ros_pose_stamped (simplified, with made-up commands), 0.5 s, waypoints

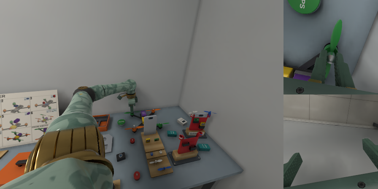R 398 -379 137, 0 0 -100, 0 100 0, 110. L 396 645 61, 0 0 -100, 33 94 0, 15. Base. Head 60 26. Camera 157 80 501, 45 78 -44, 86 -50 0
right_pose: {position: {x: 0.3981, y: -0.3793, z: 0.1367}, orientation: {x: -0.001, y: 1.000, z: -0.002, w: 0.000}}
right_gripper: {position: 0.1100}
left_pose: {position: {x: 0.3957, y: 0.6454, z: 0.0608}, orientation: {x: -0.169, y: -0.986, z: 0.002, w: 0.001}}
left_gripper: {position: 0.0152}
base: {forward: 0.0000, left: 0.0000, turn_left: 0.000}
head: {pan: 1.044, tilt: 0.458}

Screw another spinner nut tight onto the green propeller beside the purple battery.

right_pose: {position: {x: 0.3980, y: -0.3795, z: 0.1368}, orientation: {x: -0.001, y: 1.000, z: -0.002, w: 0.000}}
left_pose: {position: {x: 0.3957, y: 0.6450, z: 0.0611}, orientation: {x: -0.234, y: -0.972, z: 0.002, w: 0.001}}
left_gripper: {position: 0.0258}
head: {pan: 1.043, tilt: 0.458}
